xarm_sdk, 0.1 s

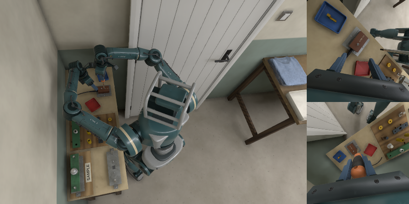R 457 91 266, -1 1 -100, -67 74 1, 33. L 524 136 104, -28 -29 -92, -96 4 28, 66. Base. Camera -178 416 1307, 27 -39 -88, -63 -76 15
right.set_servo_cartesian([457.1, 90.8, 266.4, 179.2, 0.3, -137.7])
right.set_gripper_position(252)
left.set_servo_cartesian([524.2, 136.1, 104.4, 163.2, -16.5, -87.4])
left.set_gripper_position(510)
base.move(0.0, 0.0, 0.0)

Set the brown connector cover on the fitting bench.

right.set_servo_cartesian([413.5, 95.8, 287.4, 179.2, -0.1, -137.4])
right.set_gripper_position(0)
left.set_servo_cartesian([503.9, 149.8, 103.7, 174.9, -8.3, -104.3])
base.move(0.1, -0.1, 0.0)
